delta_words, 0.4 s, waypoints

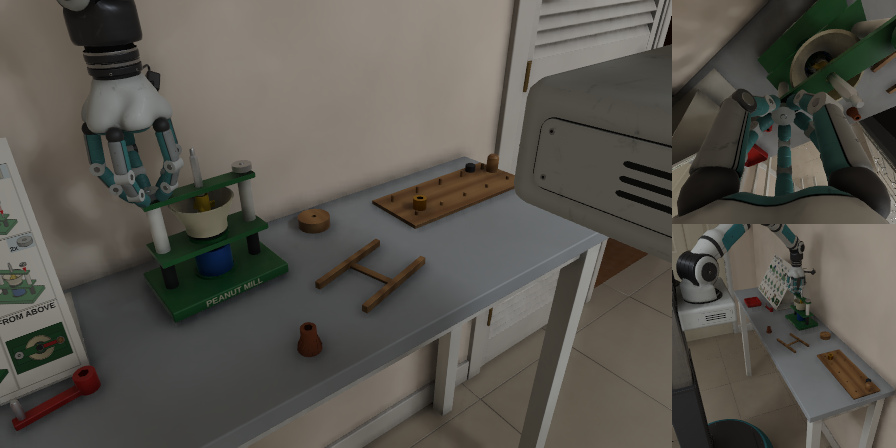R -263 257 568, 0 100 0, 58 0 -82, 26, tips 0 -21 147, 19 -7 148, 12 16 147, -12 18 147, -20 -6 148. Base. Camera 1288, -2 49 87, 100 4 0

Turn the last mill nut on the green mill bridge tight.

R down 2 cw 38 close 18t500517492i481508487m487483487r513480487l524507485 B500500500
